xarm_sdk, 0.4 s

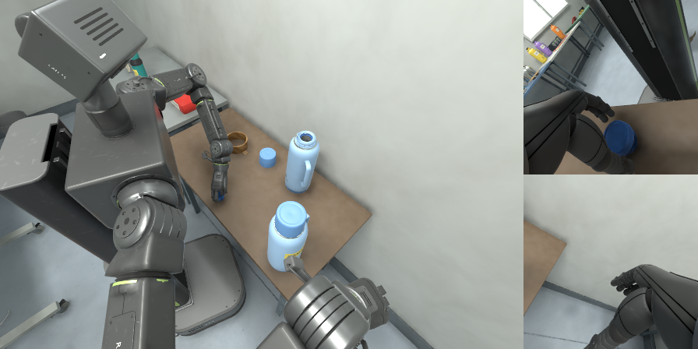R 358 -442 400, 0 0 -100, 100 0 0, 81, tips 13 -10 103, 18 89 104, 3 90 105, -11 90 102, -24 88 86. L 227 129 39, 0 0 -100, 50 87 0, 61, tips 13 -2 105, 20 -76 106, 5 -76 105, -8 -34 56, -18 -33 50. Base. Camera 186 -461 872, 24 58 -78, 93 -38 0
right.set_servo_cartesian([358.0, -442.1, 399.7, -179.9, -0.1, 90.0])
right.set_gripper_position(850)
right.move_thumb(12.5, -10.4, 103.3)
right.move_index(17.8, 89.0, 104.3)
right.move_middle(3.3, 89.6, 105.3)
right.move_ring(-10.5, 89.9, 102.2)
right.move_little(-23.7, 87.8, 85.8)
left.set_servo_cartesian([226.8, 129.3, 38.8, -179.9, 0.0, 150.0])
left.set_gripper_position(645)
left.move_thumb(12.7, -2.0, 104.9)
left.move_index(19.6, -75.9, 105.5)
left.move_middle(5.1, -75.7, 105.4)
left.move_ring(-8.3, -33.6, 55.7)
left.move_little(-17.9, -32.9, 50.4)
base.move(0.0, 0.0, 0.0)

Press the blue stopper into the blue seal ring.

right.set_servo_cartesian([358.2, -442.1, 399.7, -179.8, -0.1, 90.0])
left.set_servo_cartesian([227.1, 129.4, 38.9, -179.9, 0.0, 150.0])
left.set_gripper_position(263)
left.move_thumb(12.8, -17.8, 104.9)
left.move_index(19.6, -61.1, 105.5)
left.move_middle(5.1, -60.4, 105.4)
left.move_ring(-8.2, -33.7, 56.2)
left.move_little(-17.9, -32.9, 50.9)
